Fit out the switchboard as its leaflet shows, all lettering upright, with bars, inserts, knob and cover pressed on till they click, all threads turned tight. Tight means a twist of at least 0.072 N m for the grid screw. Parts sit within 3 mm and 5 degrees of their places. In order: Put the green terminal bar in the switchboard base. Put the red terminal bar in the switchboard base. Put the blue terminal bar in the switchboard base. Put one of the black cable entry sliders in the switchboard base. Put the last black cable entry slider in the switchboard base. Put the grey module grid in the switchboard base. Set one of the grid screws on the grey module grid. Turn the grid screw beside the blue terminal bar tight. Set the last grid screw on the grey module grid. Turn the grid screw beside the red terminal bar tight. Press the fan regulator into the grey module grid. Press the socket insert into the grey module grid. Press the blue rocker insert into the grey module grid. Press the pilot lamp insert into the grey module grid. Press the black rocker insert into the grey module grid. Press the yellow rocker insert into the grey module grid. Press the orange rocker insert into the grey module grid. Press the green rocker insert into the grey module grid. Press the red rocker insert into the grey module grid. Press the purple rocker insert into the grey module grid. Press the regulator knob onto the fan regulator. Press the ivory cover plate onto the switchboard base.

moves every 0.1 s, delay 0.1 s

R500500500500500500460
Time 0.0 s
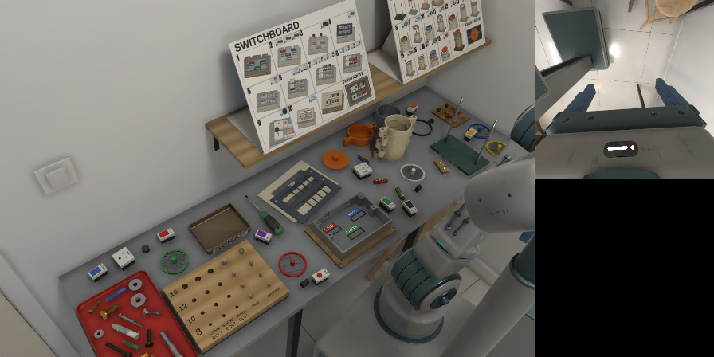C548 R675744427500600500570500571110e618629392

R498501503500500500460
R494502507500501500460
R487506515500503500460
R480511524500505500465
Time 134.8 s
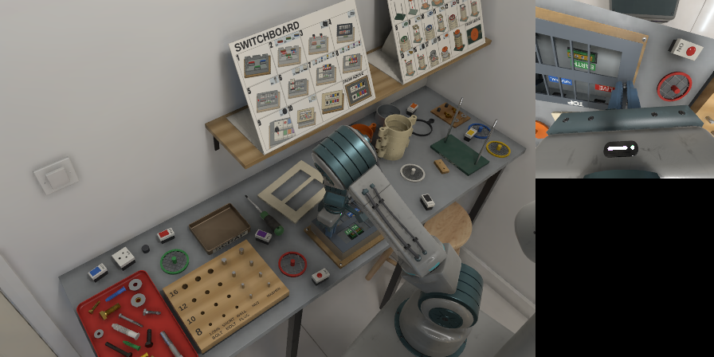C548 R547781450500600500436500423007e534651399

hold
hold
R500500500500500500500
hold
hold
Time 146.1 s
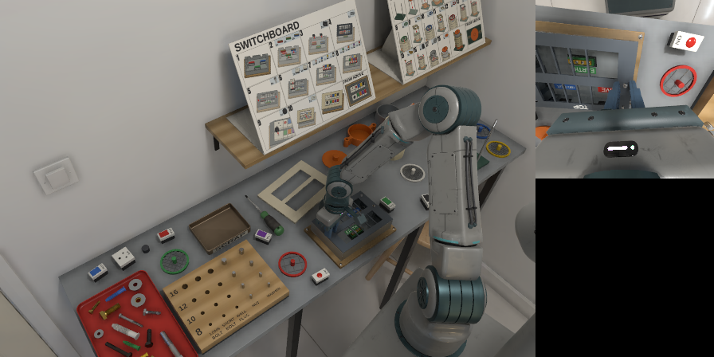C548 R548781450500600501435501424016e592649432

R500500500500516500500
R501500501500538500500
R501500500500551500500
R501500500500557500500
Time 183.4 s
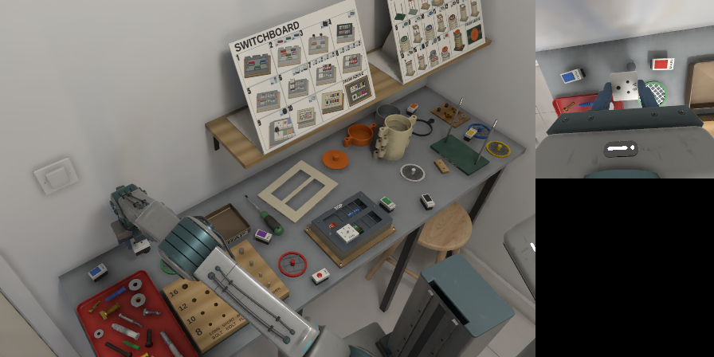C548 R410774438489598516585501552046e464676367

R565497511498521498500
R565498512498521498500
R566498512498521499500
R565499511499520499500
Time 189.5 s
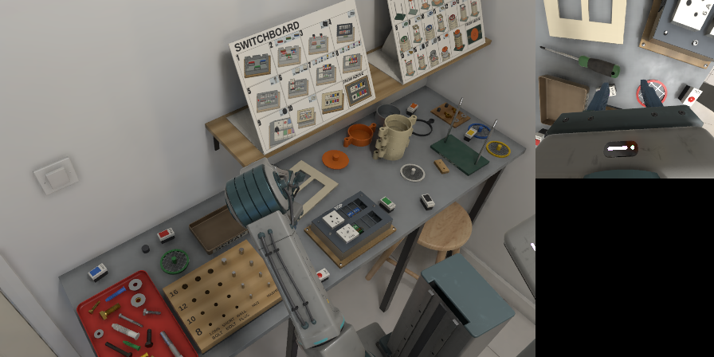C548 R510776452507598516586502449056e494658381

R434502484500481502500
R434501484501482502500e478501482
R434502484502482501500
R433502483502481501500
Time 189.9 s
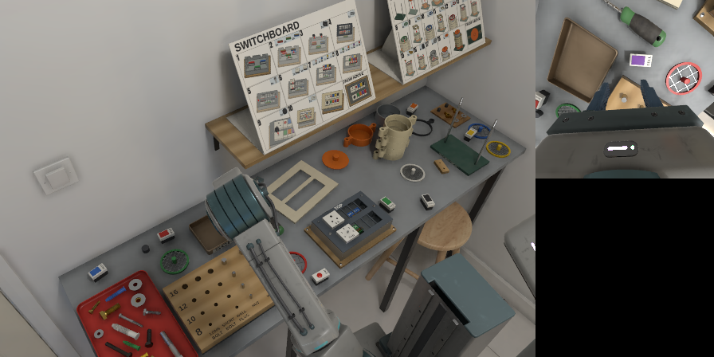C548 R483777446501598517596504473056e486657374

R434502483502481502500
R435502484502481502500
R434502484502481501500
R434502484503481501500
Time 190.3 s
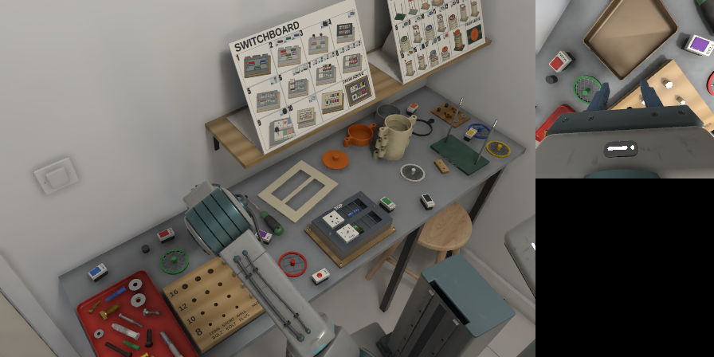C548 R456778440494598520600506500056e478659368

R434501483503482502500
R436501484504482501500
R434501484504481501500
R434502484504481501500
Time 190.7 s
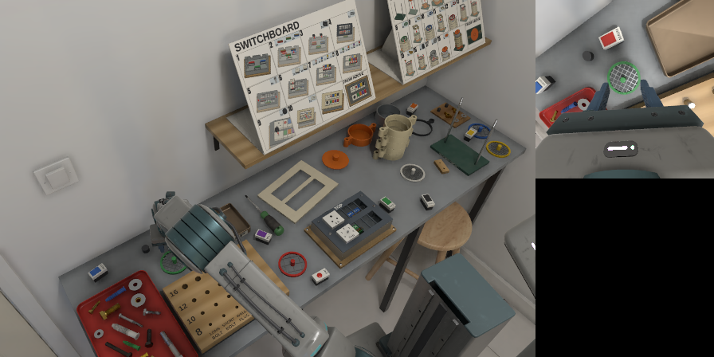C548 R429778434488597522596506526056e470664363

R435502484504482501500
R435502484505482501500
R434503483505481501500
R435504485506481501500
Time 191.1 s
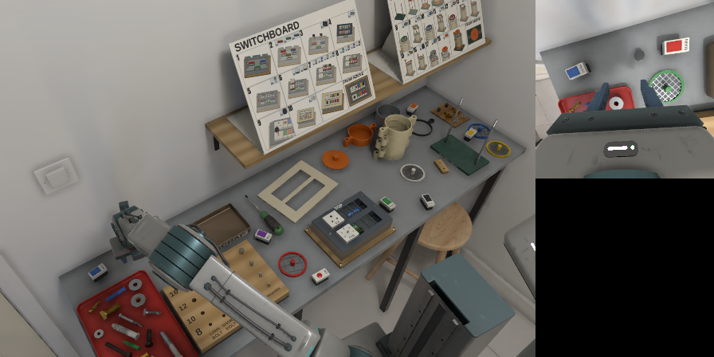C548 R403779428482595523586504550056e461673359

R441507486505483501500
R449510488505486501500
R465511492503491501500
R481511496502495501500
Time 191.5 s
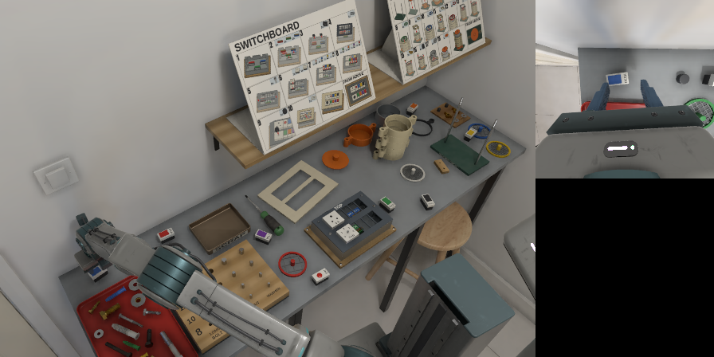C548 R380782423476594525573500568056e454686357

R493507499
hold
hold
R500499500
hold
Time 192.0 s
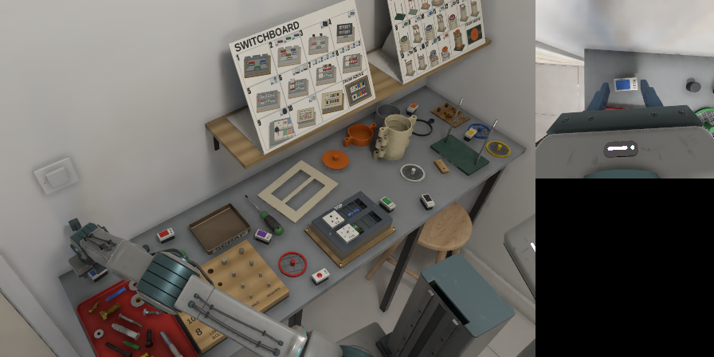C548 R377785423475593525571500570056e453692357

hold
hold
R500502501500499500500
R500505502501499500500
R500510502
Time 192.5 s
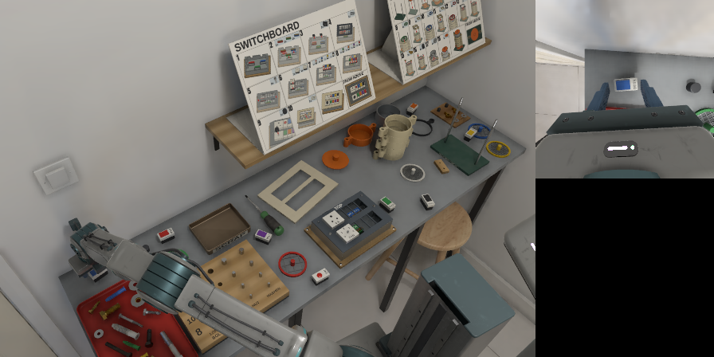C548 R376785423474593525571500571056e453692357

R500512501
R500511501
R501508501
hold
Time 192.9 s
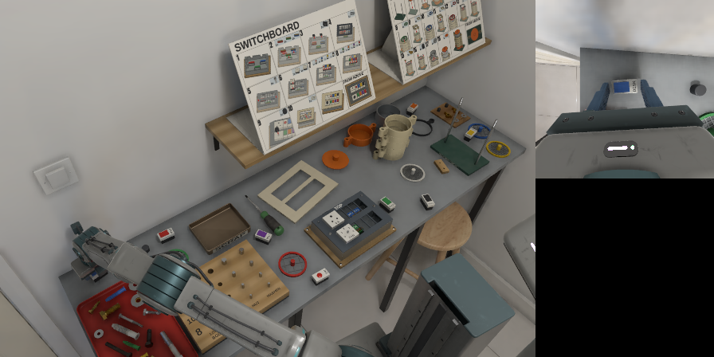C548 R376789423475593526571500571056e452695358

hold
hold
R500500500500500500460
R500500500500500500460
R500500500500500500460
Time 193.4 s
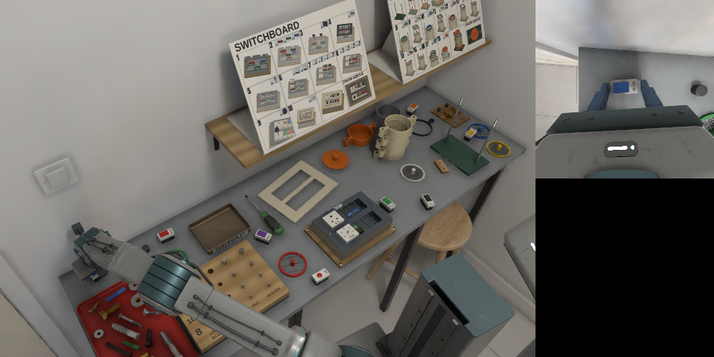C548 R377790423474593526571500571047e452695358

R500500500500500500490
R500500500500500500490
R500500500500500500490
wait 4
R500493500
R501485500
R507473502500502500500
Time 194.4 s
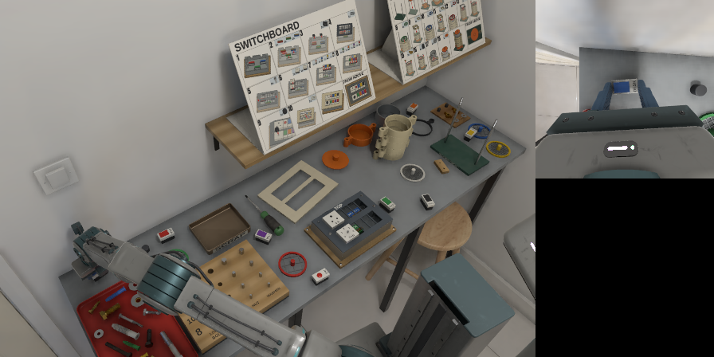C548 R376788423474593526571500571046e452695358

R517467505498506499500
R532466511497511499500
R547473516496516499500
R559482519495518499500
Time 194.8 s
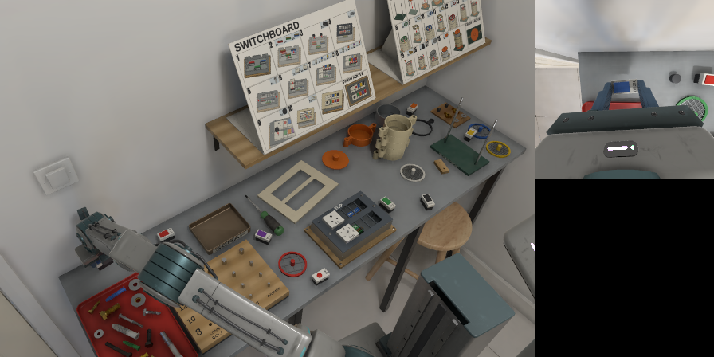C548 R386776426478594526578501563046e455684357

R564489520495519498500
R566494520496519498500
R565496518496519498500
R566496518497519498500
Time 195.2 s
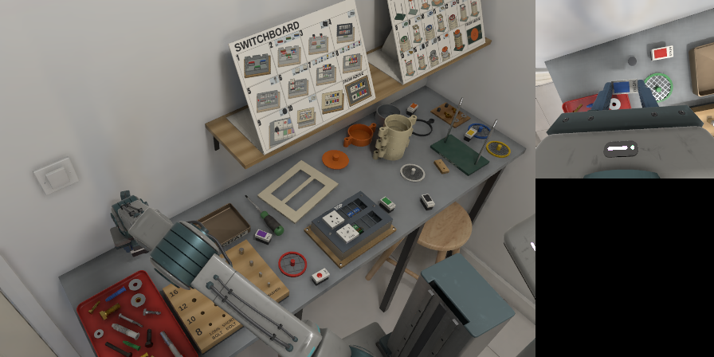C548 R411772434485596525591503540046e463670358

R566497519497519497500
R566497519498519498500
R566497518498518498500e514488507
R567497518498517498500
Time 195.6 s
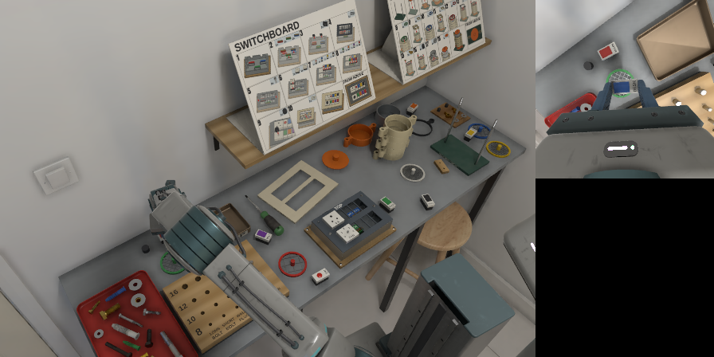C548 R438771441494597525599502515046e470663361

R566498517498517498500
R567498518499517498500
R567497518500517498500
R566497517500517497500
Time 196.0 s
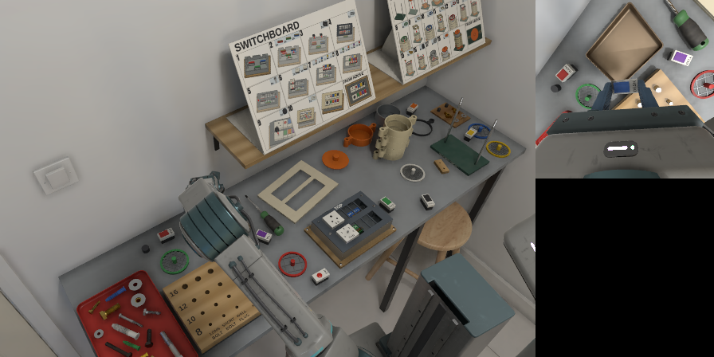C548 R465769447502597523600500491046e476658365

R566497517500517497500
R566497518501517498500
R567497518502517498500
R567497517502516498500
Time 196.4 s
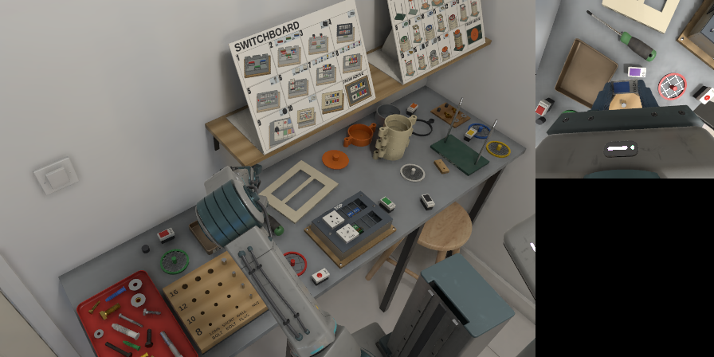C548 R492768454510597522595498468046e483657371

R566497517502516498500
R566497517502516498500
R567498518502516498500
R566499517503516498500
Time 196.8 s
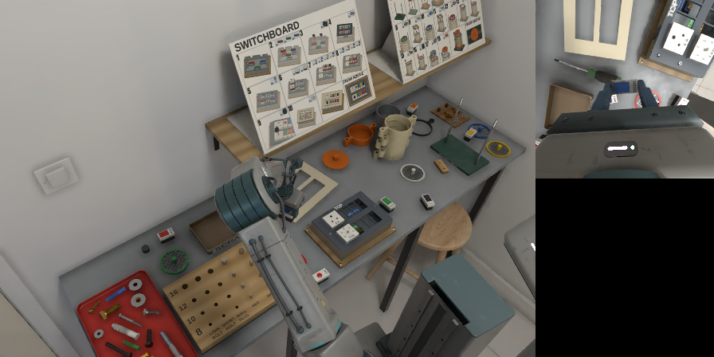C548 R519767460518596522585496447046e490658378

R567499517503516498500
R566500517504516498500
R565503517504515498500
R560507516504514498500
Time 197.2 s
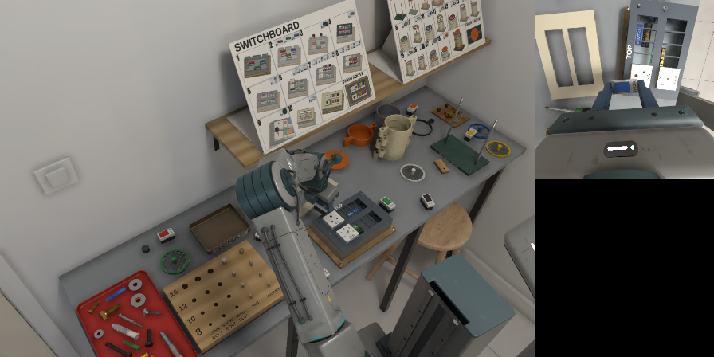C548 R542767466524595521573497431046e498662387

R551511514504512499500
R534513509503508499500
R518513505502504499500
R506508501
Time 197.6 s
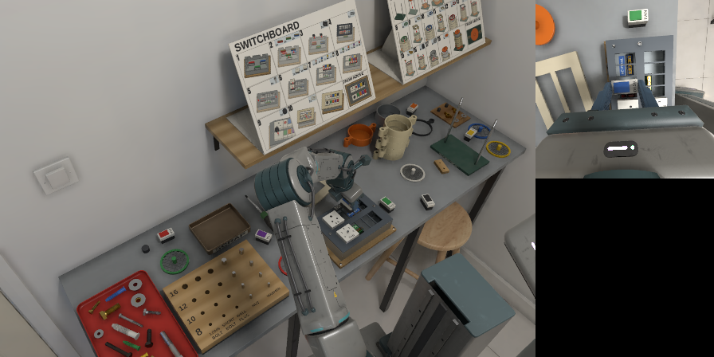C548 R564772471530593521560499420046e507668396

R501503500
hold
hold
R500500500
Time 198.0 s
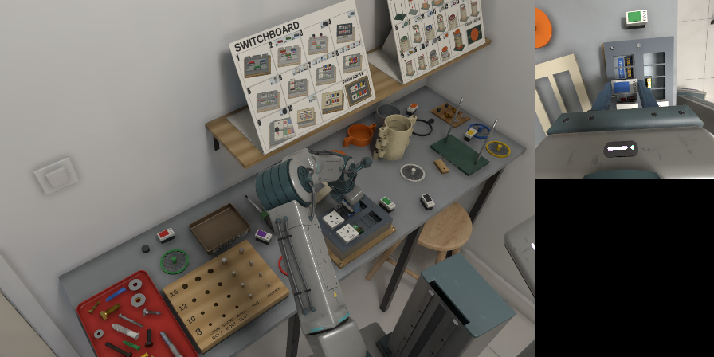C548 R565773472530593521559499419046e507670397

hold
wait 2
R500502500500501500500
R501504499500502500500
R501509499
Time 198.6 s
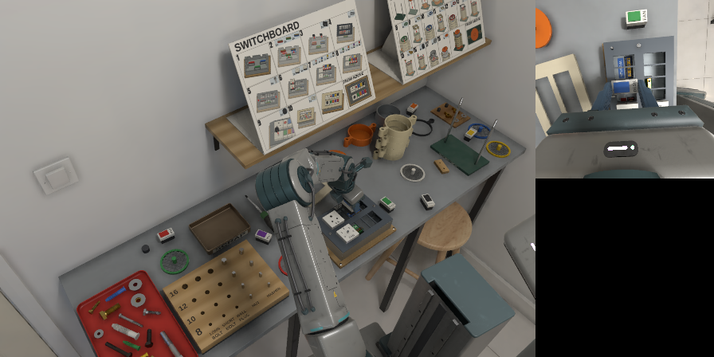C548 R565774472530593521559499419046e507670397

R501512500
R501513500
R501512501
R501510500
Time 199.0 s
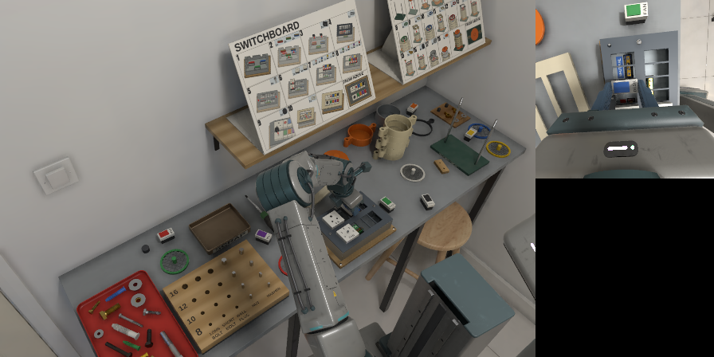C548 R565778471530593521558499419046e508672399

R501508500501501500500
R501508500
R501510500
R501511501
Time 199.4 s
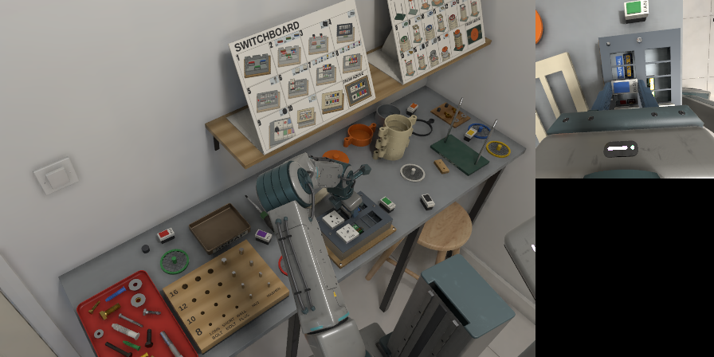C548 R565780471530593522558500418046e508673399

R502510501
R502507501
R502504501
R502502501
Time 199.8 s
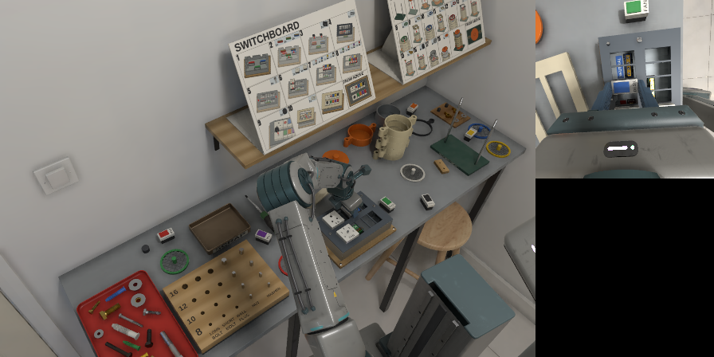C548 R565780471530593522558501418046e508673399

R502501501499500500510
R502501501499500500506
hold
hold
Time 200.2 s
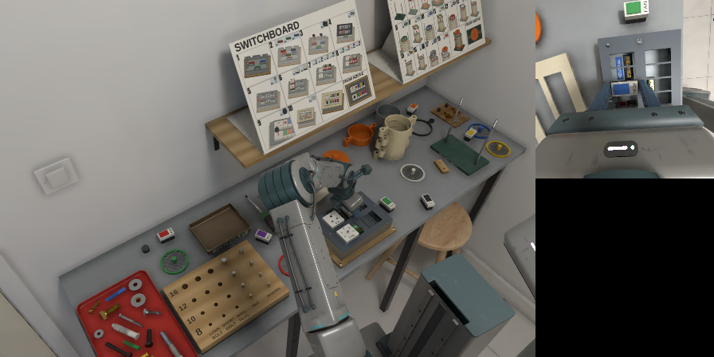C548 R566780471530593521558500418052e509673399

R498499500
hold
hold
hold
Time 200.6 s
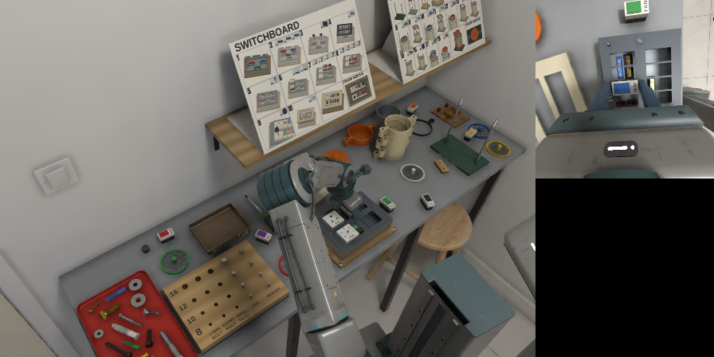C548 R565780471530593521558500418052e508674399

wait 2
R500494500
R500488499
R498485495498497500500
R496486489496493500500
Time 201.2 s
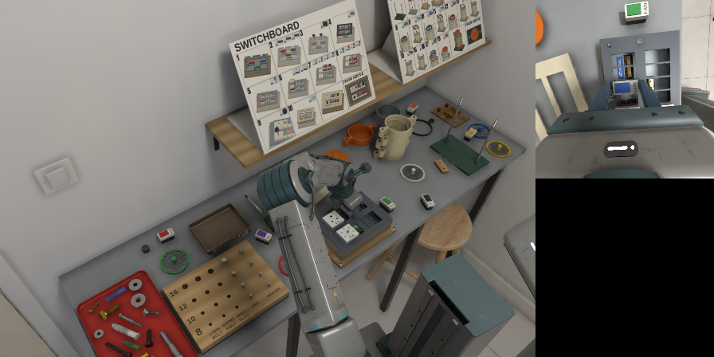C548 R565778472530593521558500418052e508672399

R492487481494486500500
R487490473492480500500
R483494466490475500500
R482498463489472501504
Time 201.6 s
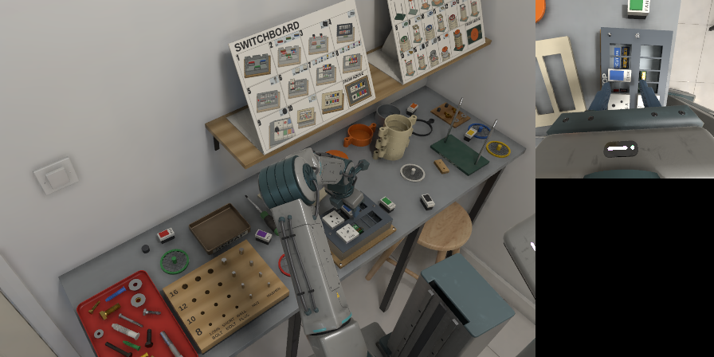C548 R562773465527595519571494430052e509664394

R482500462489471502500
R483502462489471502500
R482504462490470502500
R482506462490470503500
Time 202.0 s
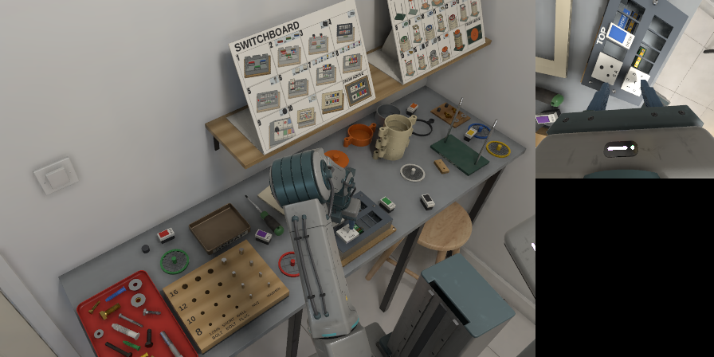C548 R554773450518597513593488465056e514653387

R483507463491470503500
R483509463492470504500
R482511463493470504500
R482513463493471505500
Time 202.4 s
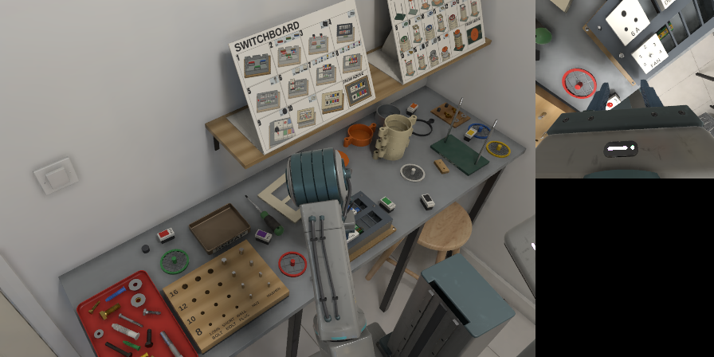C548 R547776435510599507599490508056e521646382

R483516467494473505500
R485517472496477504500
R490515481498484503500
R494512489499491502500
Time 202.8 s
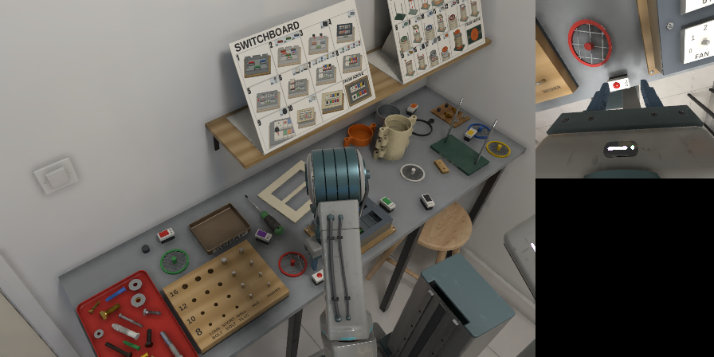C548 R540782421502600501590498544056e528645382

R497508496499496501500
hold
hold
hold
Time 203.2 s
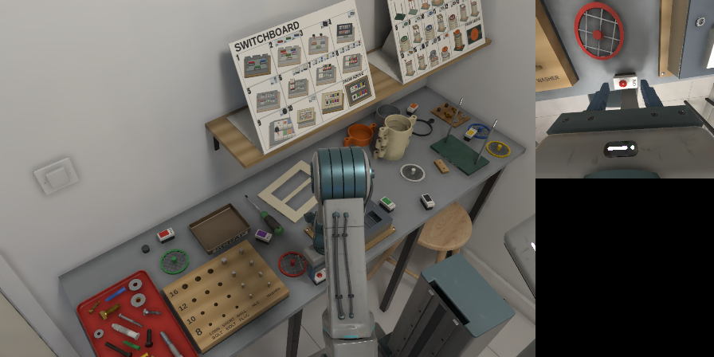C548 R538785418500600500585500552056e530646383

hold
R501502499
R502505499
R502510499
R501513500
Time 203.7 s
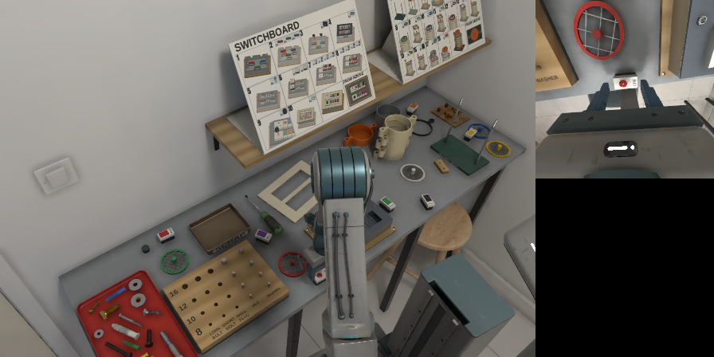C548 R539786418500600500585500552056e531647384

R500512500
R500508499
R500503500
R500501500
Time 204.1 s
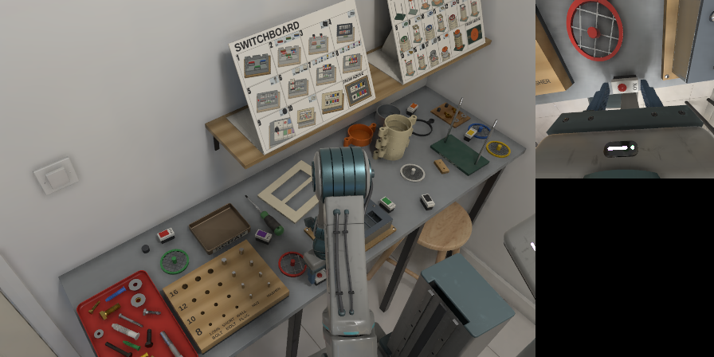C548 R539791418500600500585500552056e532650387

hold
R500500500500500500460
R500500500500500500460
R500500500500500500460
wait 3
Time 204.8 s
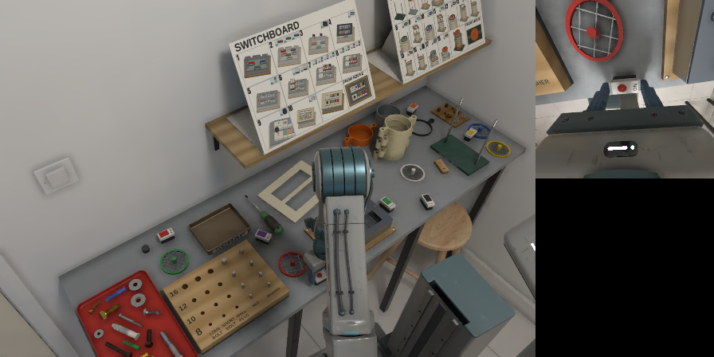C548 R539791418500600500585500552056e532650387

R500500500500500500490
R500500500500500500490
R500500500500500500490
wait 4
R500493500
R499485499
R492474497500502500500
